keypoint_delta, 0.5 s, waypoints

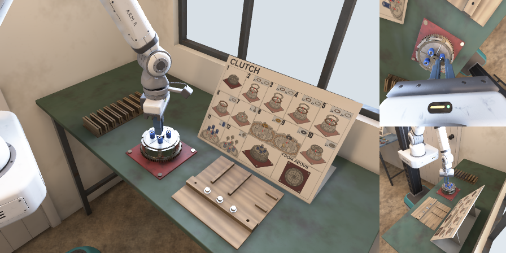R -88 547 679, -1 100 0, -18 0 -98, 11. Camera 672, 0 62 78, 100 -1 0

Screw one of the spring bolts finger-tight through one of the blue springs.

R501516500499500489503500510
